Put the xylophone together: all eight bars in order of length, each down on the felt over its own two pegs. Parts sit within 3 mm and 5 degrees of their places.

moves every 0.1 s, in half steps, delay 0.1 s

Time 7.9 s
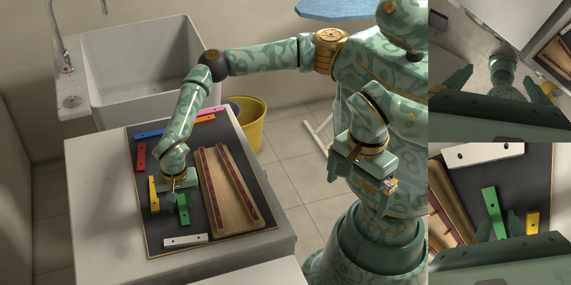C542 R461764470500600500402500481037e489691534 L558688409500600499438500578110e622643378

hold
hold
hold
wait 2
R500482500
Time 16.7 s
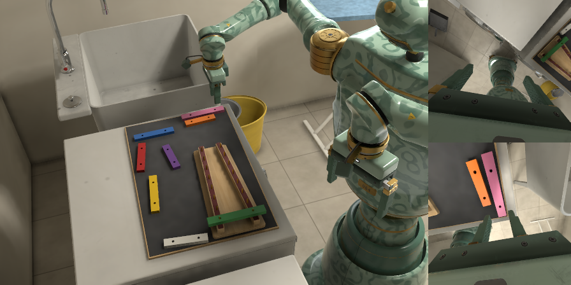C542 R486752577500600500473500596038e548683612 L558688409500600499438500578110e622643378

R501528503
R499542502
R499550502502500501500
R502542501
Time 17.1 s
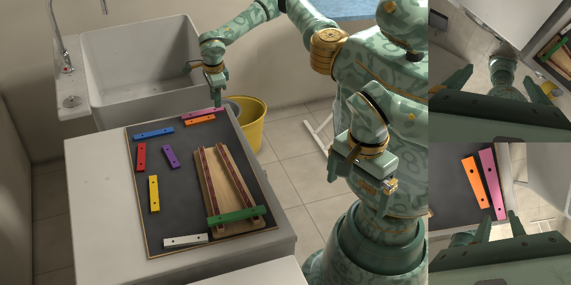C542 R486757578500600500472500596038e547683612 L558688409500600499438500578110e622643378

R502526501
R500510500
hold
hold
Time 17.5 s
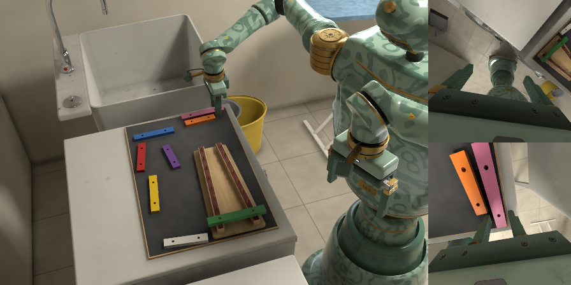C542 R486764578500600500472500596038e545684611 L558688409500600499438500578110e622643378

R500498500500500500462
hold
hold
hold
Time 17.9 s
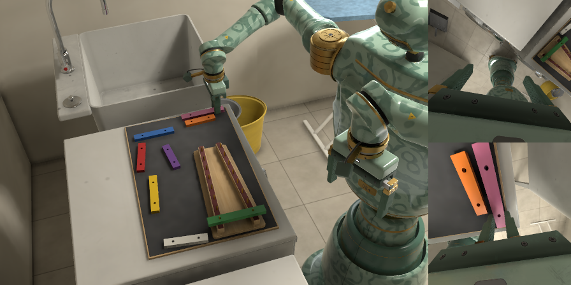C542 R486764578500600500472500596022e545684611 L558688409500600499438500578110e622643378

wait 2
R502482501e506502501
R502462497e514502504
R505436484
R509420466
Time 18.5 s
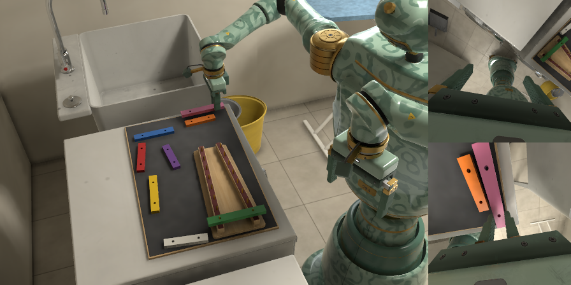C542 R486758577499600500473500596022e547685612 L558688409500600499438500578110e622643378

R514436432
R521462401
R524484387e441512482
R525496382498502499500e427518471
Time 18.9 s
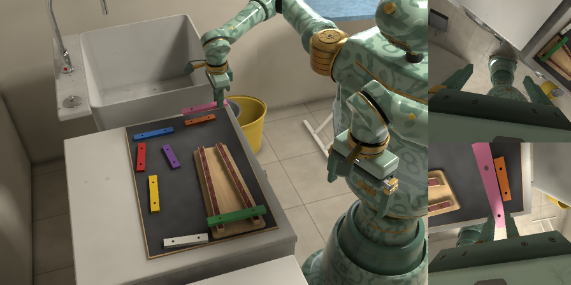C542 R490746560499600501473499596022e543682610 L558688409500600499438500578110e622643378

R525498382e419514464
R526500383
R525500382500502500500
R525500382
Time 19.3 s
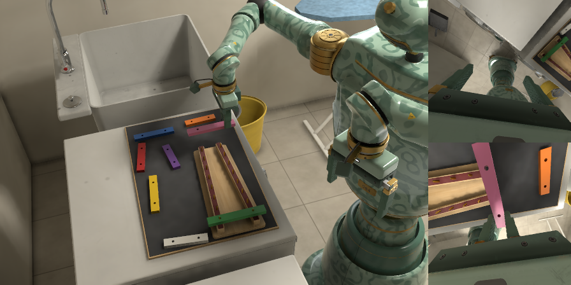C542 R495746534499600500474499596022e525685602 L558688409500600499438500578110e622643378

R525500382
R525500382
R526498383
R525498382e431504383
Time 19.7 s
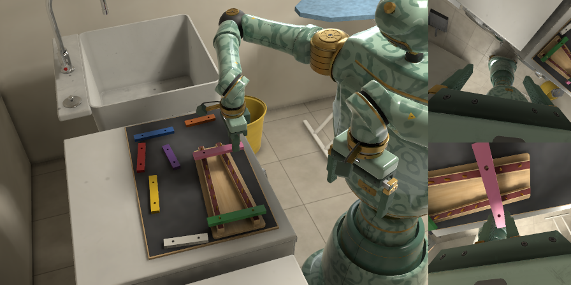C542 R500746508500600501474499597022e504687583 L558688409500600499438500578110e622643378

R525500382498502499500
R525500382
R523504389
R522508399
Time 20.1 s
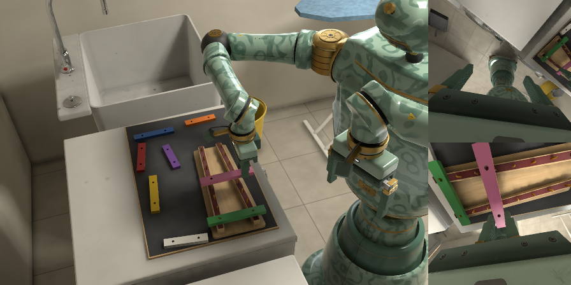C542 R505746482500600501475499597022e491689555 L558688409500600499438500578110e622643378

R515516430
R508522463
R502518485
R500508496
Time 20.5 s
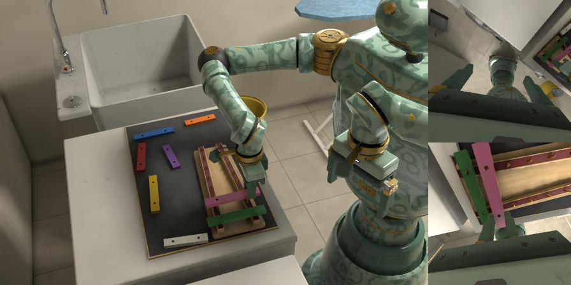C542 R508750469500600500475500597022e489692538 L558688409500600499438500578110e622643378

R500502500
hold
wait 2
R502502501
R502504501
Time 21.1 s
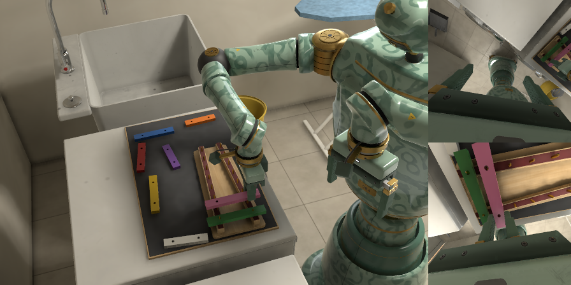C542 R508751469500600500475500597022e489693538 L558688409500600499438500578110e622643378

R503506499
R503508499
R500510500
R499510502
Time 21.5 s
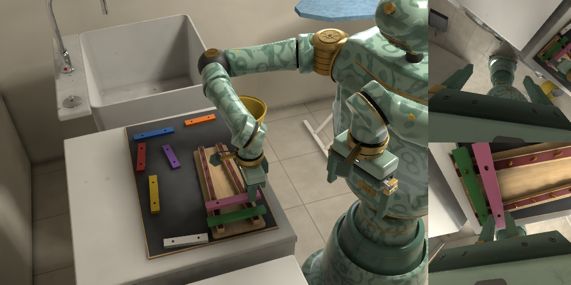C542 R509752468500600500475500597022e489693538 L558688409500600499438500578110e622643378

R500500500
hold
hold
hold
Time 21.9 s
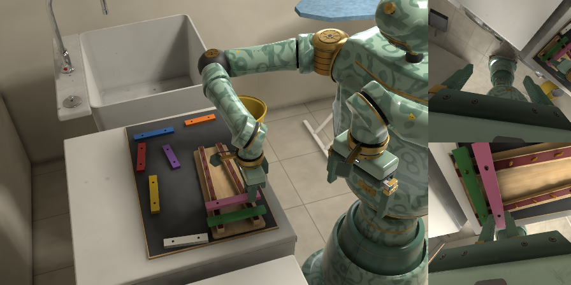C542 R508752468500600500475500597022e489694538 L558688409500600499438500578110e622643378

hold
hold
R501492503
R501486503
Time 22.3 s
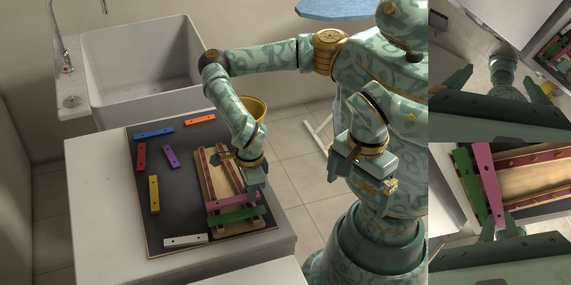C542 R508753468500600500475500597022e489694538 L558688409500600499438500578110e622643378

R502484501497502501500
R502486501
R500494500500500500500
R500502500
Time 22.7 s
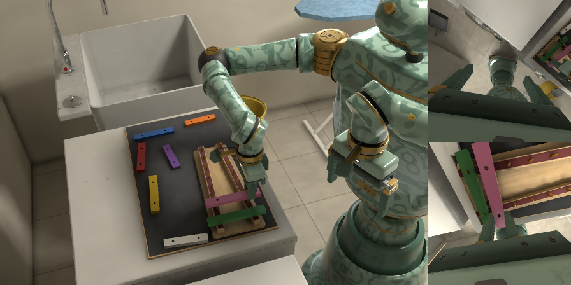C542 R509750469500600499476501597022e489692539 L558688409500600499438500578110e622643378

hold
hold
hold
R502502501
R502508501501500498500
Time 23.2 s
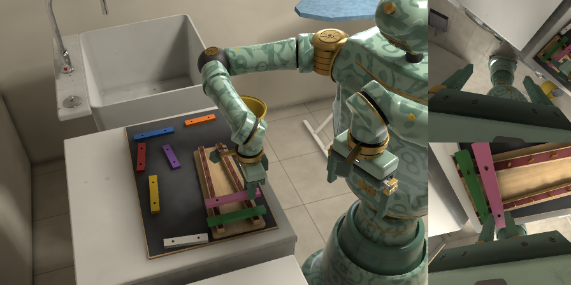C542 R508750469500600499476501597022e489692538 L558688409500600499438500578110e622643378

R500510500
R500510500
R502510501
R502510501
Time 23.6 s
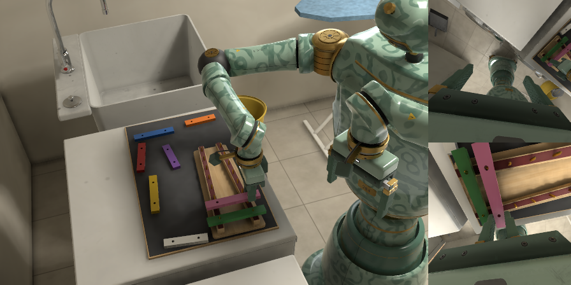C542 R508752469501600500476500597022e489694538 L558688409500600499438500578110e622643378

R502514501
R500500500
R500498500
hold
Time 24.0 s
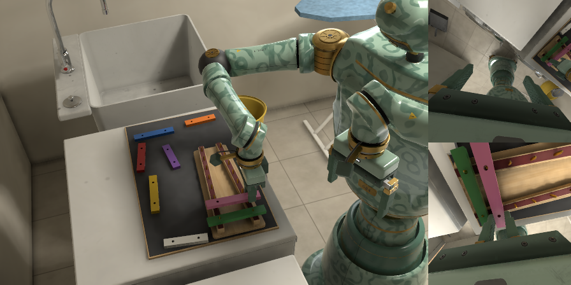C542 R509753469500600499476501597022e489694538 L558688409499600499438500578110e622643378

hold
hold
hold
R500490500
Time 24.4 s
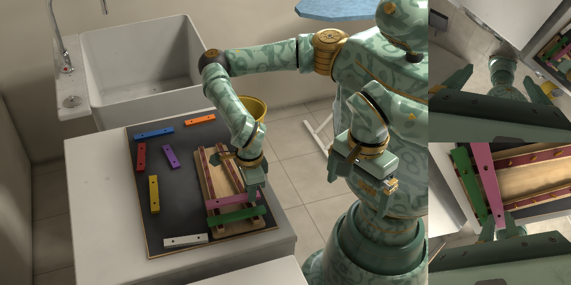C542 R509752469501600500476500597022e489694538 L558688409500600499438500578110e622643378

R500482500
hold
R502500501501498498500
hold
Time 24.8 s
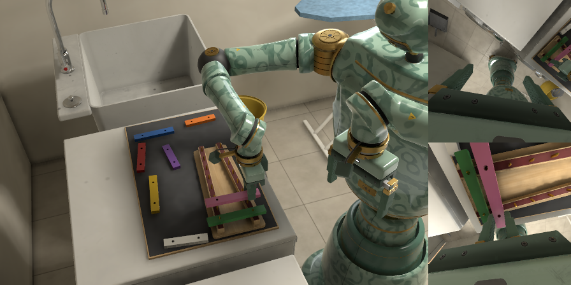C542 R508750469501600500476501597022e489693538 L558688409500600499438500578110e622643378

hold
hold
hold
R502502501500500496500
R502506501501500491500
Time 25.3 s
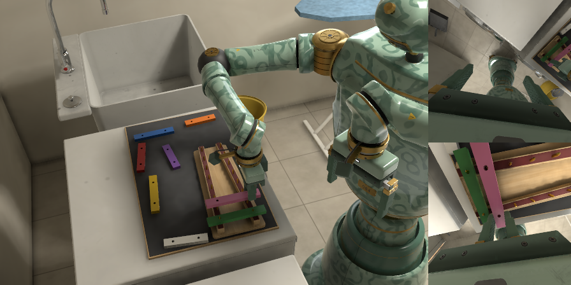C542 R508751469502600500475500597022e489693538 L558688409500600499438500578110e622643378

R500508500
R502510501
R502510501
R502512501
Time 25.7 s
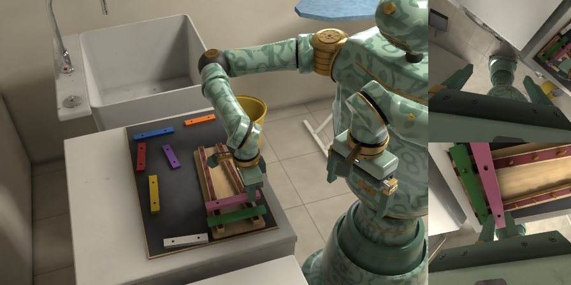C542 R508752469506600500475501597022e489694538 L558688409500600499438500578110e622643378

R500500500500500500500
hold
hold
hold
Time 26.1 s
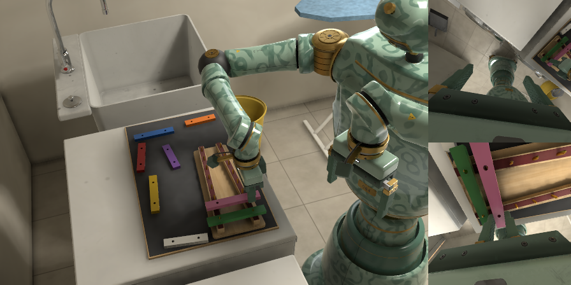C542 R508753468505600500475501597022e489694538 L558688409500600499438500578110e622643378

hold
R502498501
R502496501
R502488501501500498500
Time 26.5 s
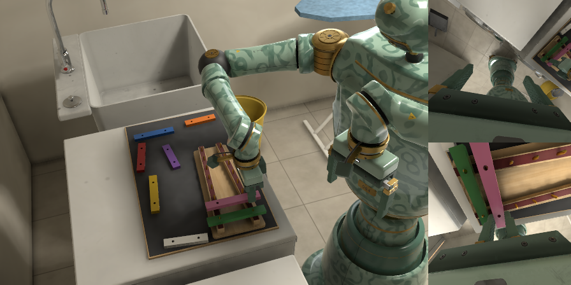C542 R508753469505600500475501597022e489694538 L558688409500600499438500578110e622643378

R502482504
hold
R500498500
hold
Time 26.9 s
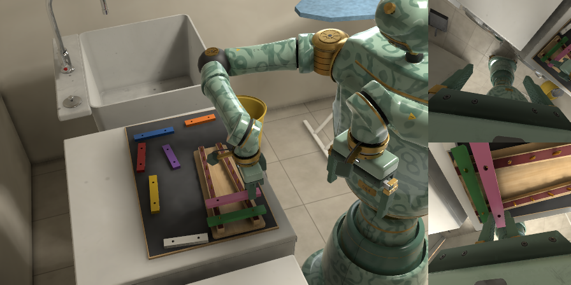C542 R509750469506600500475501597022e489693539 L558688409500600499438500578110e622643378

hold
R502500501
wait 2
R500500500
R500502500501500498500
R500504500501502498500
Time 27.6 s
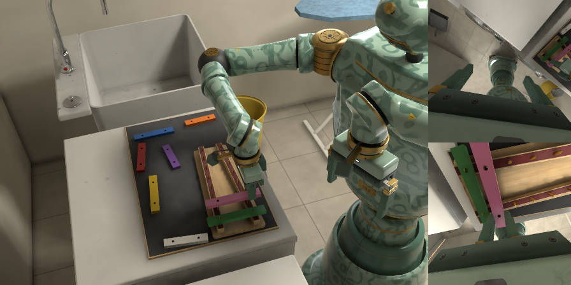C542 R509751469506600501475501597022e489693539 L558688409500600499438500578110e622643378

R502508501
R502510501
R502510501
R500510500
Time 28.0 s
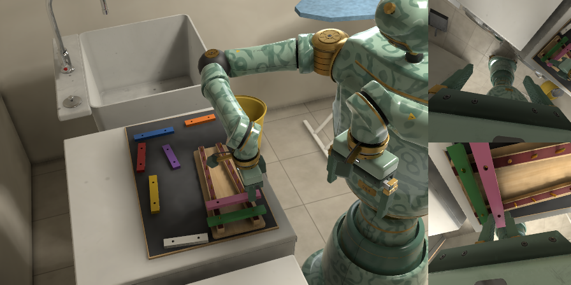C542 R509752469507600501476501597022e489694538 L558688409500600499438500578110e622643378

R502514501
R500500500
hold
hold
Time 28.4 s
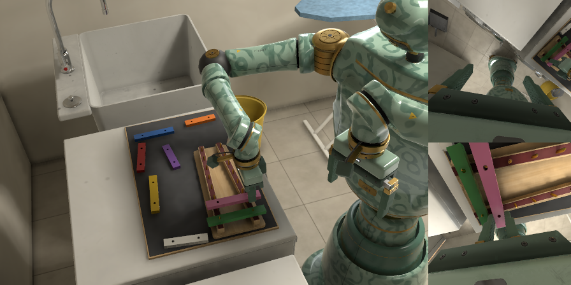C542 R509753469506600501476501597022e489694538 L558688409499600499438500578110e622643378

hold
hold
hold
R502488501
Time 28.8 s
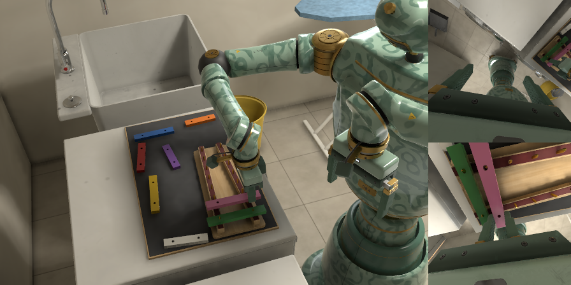C542 R509753469507600501476501597022e489694538 L558688409500600499438500578110e622643378

R502480501
R502486501500498500500
R502498501
hold
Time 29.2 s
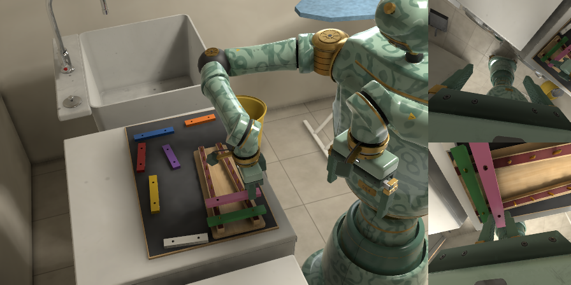C542 R509750469507600501475501597022e489693538 L558688409500600499438500578110e622643378

R500502500
hold
hold
hold
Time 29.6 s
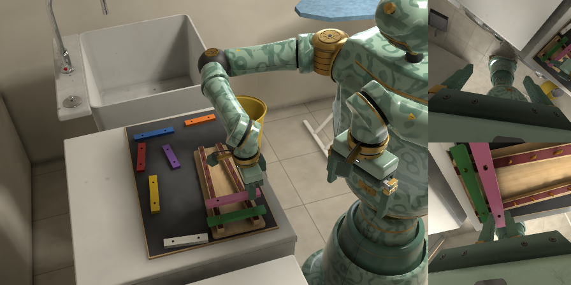C542 R509751469507600501475501597022e489693538 L558688409500600499438500578110e622643378

R500500500
R496504500499502497500
R496506500
R498508499
R500510500
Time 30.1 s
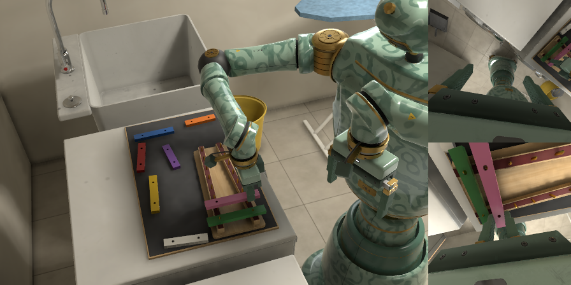C542 R508752469508600501476501597022e489694539 L558688409500600499438500578110e622643378

R502510501
R502510501
R500510500
R500510500
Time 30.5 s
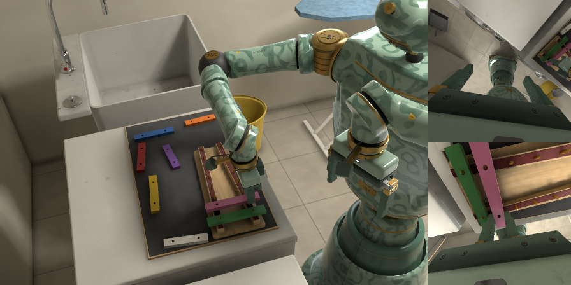C542 R508754469508600501476501597022e489695539 L558688409500600499438500578110e622643378

R500510500
R500508500
R502506501
R502504501
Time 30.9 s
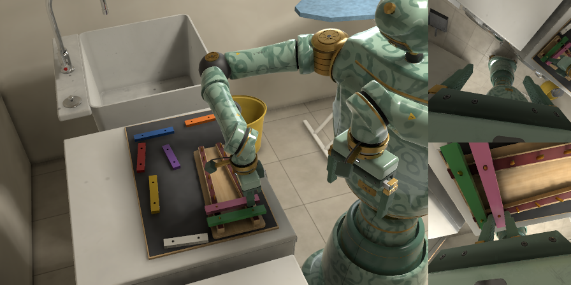C542 R508757468508600501476501597022e489697538 L558688409500600499438500578110e622643378

hold
hold
R500500500500500500510
R500500500500500500506
hold
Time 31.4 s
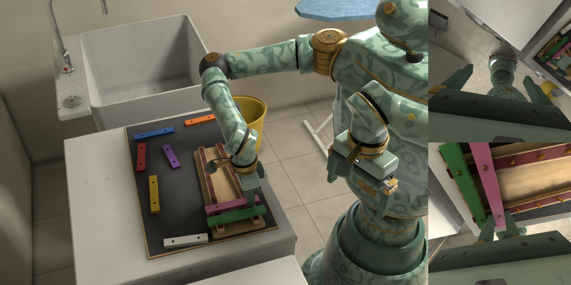C542 R508757469508600501476501597032e489697538 L558688409500600499438500578110e622643378

hold
hold
hold
R500478500
R494458503500496500500
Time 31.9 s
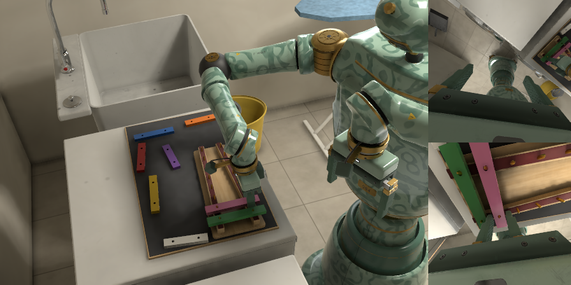C542 R508757468508600501476501597028e489697538 L558688409500600499438500578110e622643378

R463456511497476501500
R431464520496456500503
R410480524496444500500
R404492525497438501503
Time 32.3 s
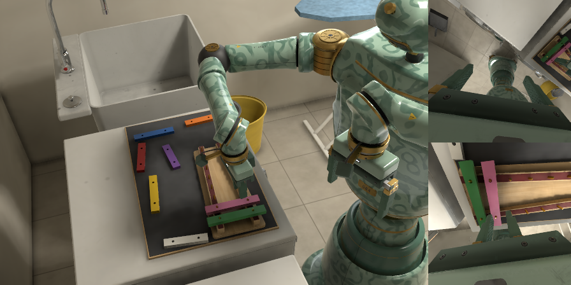C542 R500748471508600501459503591031e489691542 L558688409500600499438500578110e622643378

R404498522496438502500
R403498524496438502500
R403500524496438502500
R403500524495438504503
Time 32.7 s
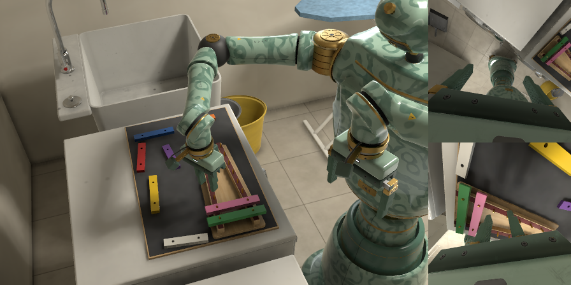C542 R481748475507600501426504567034e489686546 L558688409500600499438500578110e622643378

R403500524494438506500
R403500524495438504500
R406502522497438505500
R413506518496444507500
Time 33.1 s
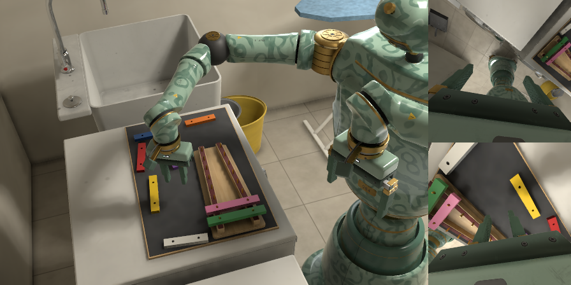C542 R456748482504600501402504520037e489684544 L558688409500600499438500578110e622643378

R436514514497458505500
R462520510498474503500
R482516503
R495508501
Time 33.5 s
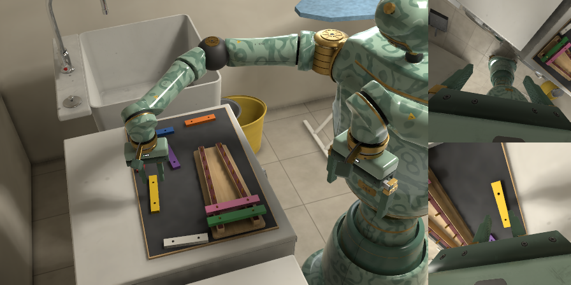C542 R443750485502600500401502490037e488685539 L558688409500600499438500578110e622643378

R500504500
hold
hold
hold
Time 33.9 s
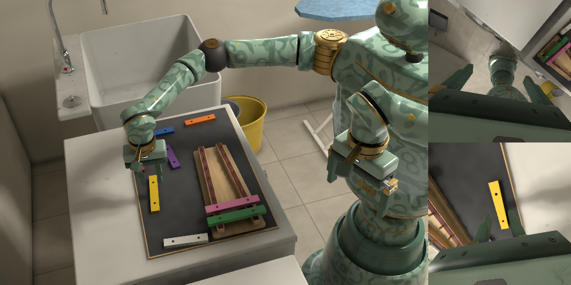C542 R441752485501600499401501487037e488686539 L558688409500600499438500578110e622643378

R502512501501498503500
R502528501
R500544500
R500552500
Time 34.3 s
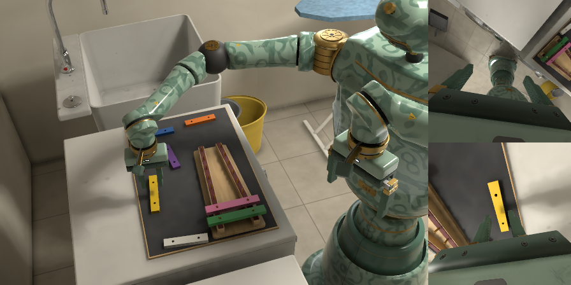C542 R441756485500600500401500486037e488687539 L558688409500600499438500578110e622643378

R500542500
R502526501
R502512501
hold
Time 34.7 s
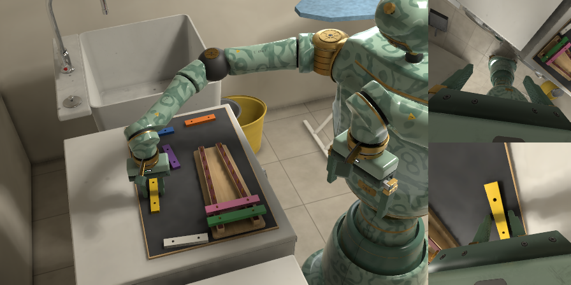C542 R441764485500600500401500486037e489692537 L558688409500600499438500578110e622643378

hold
R502498501500500500463
hold
hold
hold
